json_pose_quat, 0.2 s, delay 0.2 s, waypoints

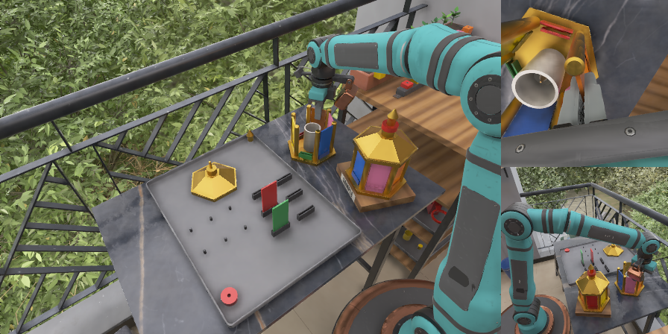R 737 -45 828, 1 0 -100, 65 -76 0, 3. Camera 5 480 1479, 67 -24 -71, -40 -91 -8
{"arm": {"position": [0.737, -0.045, 0.828], "rotation": [0.001, 0.939, 0.343, 0.002], "gripper": 0.003}}

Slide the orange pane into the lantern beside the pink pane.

{"arm": {"position": [0.737, -0.045, 0.827], "rotation": [0.001, 0.939, 0.345, 0.001], "gripper": 0.027}}
